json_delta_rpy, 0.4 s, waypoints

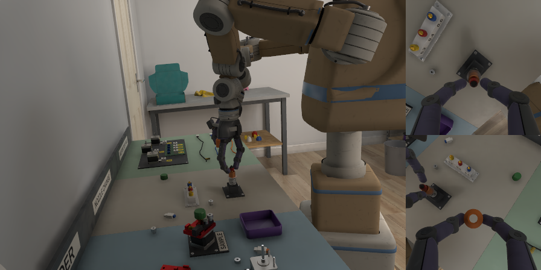R 388 -19 124, 28 41 -87, 81 -58 -1, 21, tips 0 -19 145, 0 19 145. L 330 111 83, 1 0 -100, -48 -88 -1, 22, tips 0 19 146, 0 -19 147. Base. Camera 153 1025 426, 26 -93 -25, -96 -25 -8

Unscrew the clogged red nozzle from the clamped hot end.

{"right": {"position": {"x": -0.1, "y": -0.1, "z": -0.1}, "grip": 0.05, "thumb": {"thumb_x": 0.0, "thumb_y": 35.0, "thumb_z": -19.1}, "index": {"index_x": 0.0, "index_y": -50.1, "index_z": -37.1}}, "left": {"position": {"x": -0.1, "y": -0.2, "z": 0.3}, "rotation": {"roll": -0.1, "pitch": 0.2, "yaw": -31.8}, "grip": 0.00, "thumb": {"thumb_x": 0.0, "thumb_y": -8.7, "thumb_z": 0.0}, "index": {"index_x": 0.0, "index_y": 9.8, "index_z": -0.9}}, "base": {"forward": 0.0, "left": 0.1, "turn_left": 0.0}}
